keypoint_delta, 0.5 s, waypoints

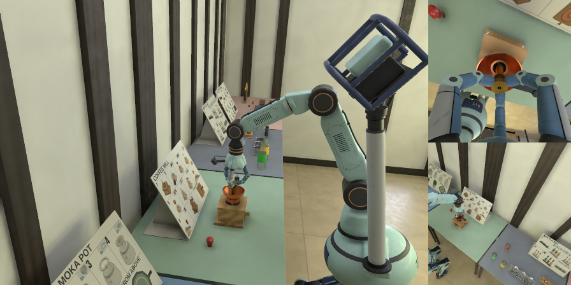R 105 687 1283, 0 100 -1, 35 1 94, 20, tips 0 -18 131, 15 9 131, -15 10 131. Base. Camera 855, 1 36 93, 100 -3 0

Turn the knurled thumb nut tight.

R499499500490500534511500467t500515490i478489483m520486483 B500500500
